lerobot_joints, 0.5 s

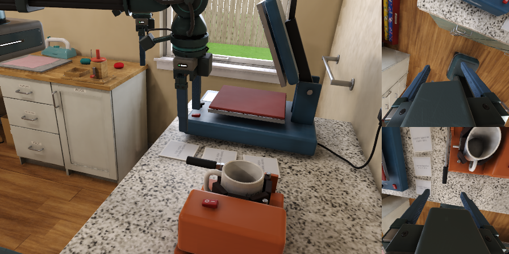R joints -18 130 137 8 -87 17, 689 68 191, 1 15 -99, 0 -99 -15, 80. L joints 41 13 42 0 -90 -17, 394 470 189, 0 0 -100, 41 -91 0, 80. Torso joints 838. Camera 851 -502 454, -24 86 -44, 96 29 4
{"right_j1.pos": -17.6, "right_j2.pos": 130.3, "right_j3.pos": 137.3, "right_j4.pos": 8.2, "right_j5.pos": -87.0, "right_j6.pos": 17.4, "right_grip.pos": 100, "left_j1.pos": 41.0, "left_j2.pos": 13.5, "left_j3.pos": 42.4, "left_j4.pos": -0.2, "left_j5.pos": -90.1, "left_j6.pos": -17.0, "left_grip.pos": 100, "t1.pos": 838.1}

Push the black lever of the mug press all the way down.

{"done": true}
